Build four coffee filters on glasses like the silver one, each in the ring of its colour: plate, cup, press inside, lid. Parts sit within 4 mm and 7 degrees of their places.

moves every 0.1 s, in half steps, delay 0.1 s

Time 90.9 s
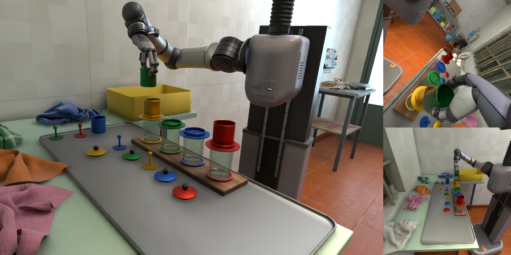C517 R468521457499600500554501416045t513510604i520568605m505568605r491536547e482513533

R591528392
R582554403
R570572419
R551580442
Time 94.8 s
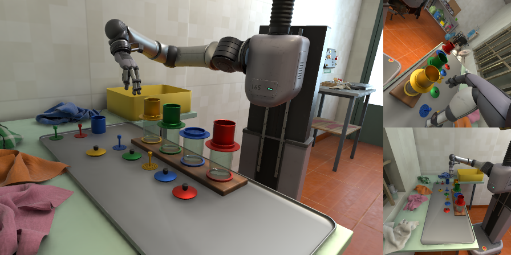C517 R451536456501600499554499416078t512494604i520584606m505584605r492534555e479511531

R396566564
R399568564
R404570563
R413568556
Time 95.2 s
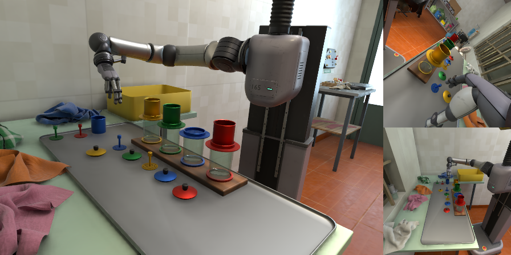C517 R434547468501600499554499416078t512494604i520584606m505584605r492534555e478510529

R426564546
R442556537
R461542525
R477530514
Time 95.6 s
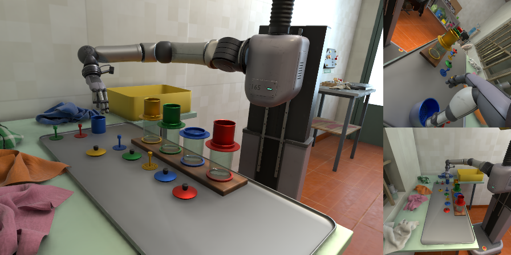C517 R420559477501600500554499416078t513494604i520584606m505584605r492534555e472506521

R491516506
hold
hold
hold
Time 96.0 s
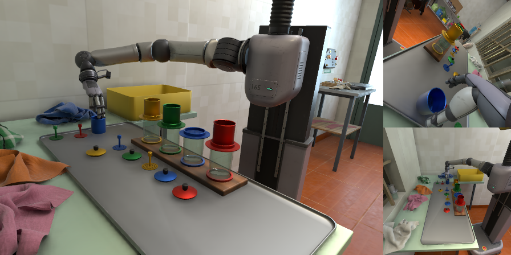C517 R418562478500600500554500416078t513494604i520584606m505584605r492534555e471505519

R503520499t500505500i500497500m500496500
R503538499t500513500i500489500m500488500
R503546499i500489500
R501536498t500511500i500490500m500488500
